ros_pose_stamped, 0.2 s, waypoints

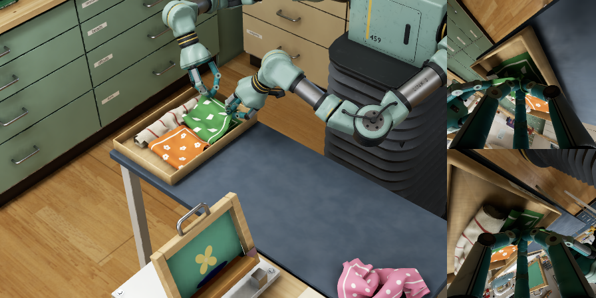R 442 -376 70, 14 57 -81, -6 82 57, 0, tips 0 -10 145, 6 4 143, -4 5 143. L 454 -272 64, 14 -57 -81, 6 82 -57, 0, tips 0 9 148, 6 -5 149, -4 -5 148. Base. Camera 1591 826 1324, -53 -53 -66, -68 73 -5
right_pose: {position: {x: 0.4422, y: -0.3760, z: 0.0700}, orientation: {x: -0.006, y: 0.951, z: 0.300, w: 0.077}}
right_gripper: {position: 0.0000}
right_thumb: {thumb_x: 0.0000, thumb_y: -0.0099, thumb_z: 0.1449}
right_index: {index_x: 0.0063, index_y: 0.0044, index_z: 0.1433}
right_middle: {middle_x: -0.0045, middle_y: 0.0046, middle_z: 0.1429}
left_pose: {position: {x: 0.4537, y: -0.2722, z: 0.0644}, orientation: {x: 0.006, y: 0.951, z: -0.300, w: 0.077}}
left_gripper: {position: 0.0000}
left_thumb: {thumb_x: 0.0000, thumb_y: 0.0091, thumb_z: 0.1482}
left_index: {index_x: 0.0061, index_y: -0.0054, index_z: 0.1486}
left_middle: {middle_x: -0.0042, middle_y: -0.0048, middle_z: 0.1481}
base: {forward: 0.0000, left: 0.0000, turn_left: 0.000}

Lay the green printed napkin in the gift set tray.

right_pose: {position: {x: 0.4367, y: -0.3762, z: 0.0652}, orientation: {x: -0.021, y: 0.953, z: 0.289, w: 0.083}}
right_thumb: {thumb_x: 0.0000, thumb_y: 0.0029, thumb_z: 0.1377}
right_index: {index_x: -0.0074, index_y: -0.0039, index_z: 0.1341}
right_middle: {middle_x: 0.0075, middle_y: -0.0046, middle_z: 0.1338}
left_pose: {position: {x: 0.4480, y: -0.2720, z: 0.0599}, orientation: {x: 0.016, y: 0.953, z: -0.292, w: 0.083}}
left_gripper: {position: 0.0204}
left_thumb: {thumb_x: 0.0000, thumb_y: -0.0120, thumb_z: 0.1362}
left_index: {index_x: -0.0185, index_y: 0.0106, index_z: 0.1299}
left_middle: {middle_x: 0.0185, middle_y: 0.0107, middle_z: 0.1304}
base: {forward: 0.0000, left: 0.0001, turn_left: 0.000}
